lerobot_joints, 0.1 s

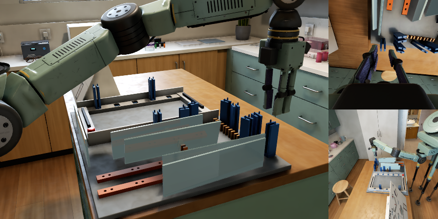R joints -3 114 93 59 67 100 -44, 774 -294 151, -1 0 -100, 23 97 0, 29. Torso joints 619. Base. Camera 149 -623 405, 60 71 -37, 75 -66 -3
{"j1.pos": -3.5, "j2.pos": 114.4, "j3.pos": 93.5, "j4.pos": 59.2, "j5.pos": 66.7, "j6.pos": 99.6, "j7.pos": -44.0, "grip.pos": 24, "t1.pos": 618.8, "forward.pos": 0.0, "left.pos": 0.0, "turn_left.pos": 0.0}

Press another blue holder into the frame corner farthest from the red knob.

{"j1.pos": -4.2, "j2.pos": 113.6, "j3.pos": 93.6, "j4.pos": 61.1, "j5.pos": 67.2, "j6.pos": 97.9, "j7.pos": -44.8, "grip.pos": 24, "t1.pos": 618.8, "forward.pos": -0.2, "left.pos": -0.2, "turn_left.pos": 0.0}
